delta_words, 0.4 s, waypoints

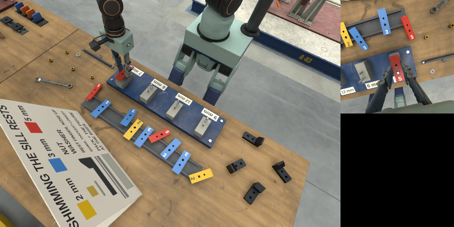R -146 595 510, 0 100 -1, -84 0 55, 29. Base. Camera 689, 7 88 47, 100 -8 0

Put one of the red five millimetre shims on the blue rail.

R down 10 tipaway 0 close 5
